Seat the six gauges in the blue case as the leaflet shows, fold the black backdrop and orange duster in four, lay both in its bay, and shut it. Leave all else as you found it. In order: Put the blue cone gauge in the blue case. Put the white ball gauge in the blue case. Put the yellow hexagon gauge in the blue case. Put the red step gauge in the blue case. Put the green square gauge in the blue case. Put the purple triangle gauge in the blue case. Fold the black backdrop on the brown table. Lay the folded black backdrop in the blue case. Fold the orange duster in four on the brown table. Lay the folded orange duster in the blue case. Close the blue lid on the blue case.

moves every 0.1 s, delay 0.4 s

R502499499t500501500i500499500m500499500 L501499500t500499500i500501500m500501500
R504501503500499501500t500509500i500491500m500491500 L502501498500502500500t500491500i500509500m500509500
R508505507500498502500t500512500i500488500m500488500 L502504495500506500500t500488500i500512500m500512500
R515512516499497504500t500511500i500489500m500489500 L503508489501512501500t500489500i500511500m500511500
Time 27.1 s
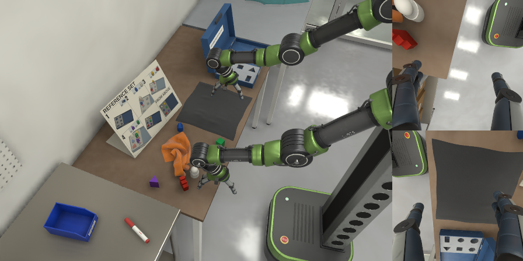C552 R535801544500600500402500522126t500425646i512574647m488574647e596715525 L518811418500600500598500478126t500575645i512426647m488426647e581724408

R523519524499496505500t500510499i500490499m500490499 L504511484501518501500t500489500i500511500m500511500
R532523533499494507500t500511500i500489500m500489500 L507512480501524501500t500489500i500511500m500511500
R541525539499492508500t500511500i500489500m500489500 L510509477500529501500t500489500i500511500m500511500
R550523542498491508500t500512500i500488500m500488500 L514504475500531502500t500489500i500511500m500511500
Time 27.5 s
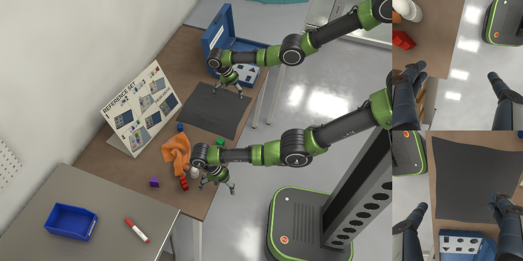C552 R537803547498600500402498520108t500436646i512562647m488562647e599717526 L518813417500600500596500472109t500564646i512438647m488438647e581724408

R556517543498492507500t500511500i500489500m500489500 L519498473499532501500t500489500i500511500m500511500
R561509541498492506500t500511500i500489500m500489500 L523494473499533501500t500489500i500511500m500511500
R563503538499493506500t500504500i500497500m500497500 L524491472499533501500t500489500i500511500m500511500
R565499536499495505500t500512498i500491499m500491499 L525490472499533501500t500489500i500511500m500511500
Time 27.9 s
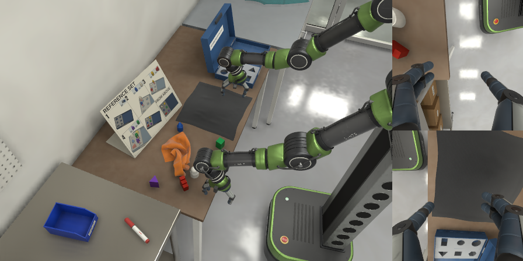C552 R549811559490599497401490512082t500450646i512549647m488549647e613727529 L521817409499600502582502443083t500551646i512450647m488450647e587729406

R566497534500496504500t500503500i500498500m500498500 L524490471498532500500t500493499i500505499m500505499
R566496533500497503500t500511498i500491499m500491499 L524490471498532500500i500503500m500503500
R566495532t500497500i500501500m500501500 L524490471499532500500t500494499i500505499m500505499
R566493532500498501500 L523490472499531500500t500487497i500511498m500511498
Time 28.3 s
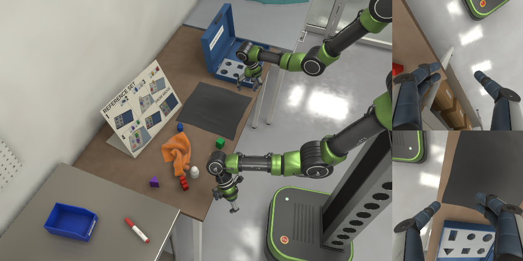C552 R570814573483598493402483504063t500460645i512540647m488540647e631735528 L529814400498600502554503416057t500537646i512464647m488464647e604737403

R566491531 L522490474499529500500t500496500i500503500m500503500
R566490531501498501500 L518492479499524500500t500504501i500498501m500498501
R565490530 L514494484500518500500
R562491528500499501500 L509496490500511500500
